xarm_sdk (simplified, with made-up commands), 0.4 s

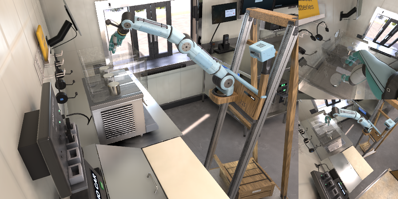R 922 -142 682, 37 7 -93, 18 -98 0, 39, tips 15 19 124, 24 74 125, 6 74 125, -10 40 66, -21 39 59. Camera 947 1311 1121, -14 -86 -50, -98 20 -8
arm.set_servo_cartesian([922.4, -142.2, 681.8, -179.9, -22.2, 10.1])
arm.set_gripper_position(348)
arm.move_thumb(15.3, 19.4, 124.2)
arm.move_index(23.5, 73.7, 125.1)
arm.move_middle(5.9, 73.7, 125.1)
arm.move_ring(-9.9, 40.4, 66.1)
arm.move_little(-21.3, 39.2, 59.2)

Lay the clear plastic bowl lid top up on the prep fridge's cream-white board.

arm.set_servo_cartesian([922.6, -142.3, 673.7, -179.9, -22.1, 10.1])
arm.set_gripper_position(278)
arm.move_thumb(15.3, 24.4, 124.2)
arm.move_index(23.5, 69.7, 125.1)
arm.move_middle(5.9, 68.7, 125.1)
arm.move_ring(-10.0, 40.4, 66.4)
arm.move_little(-21.1, 39.2, 59.1)
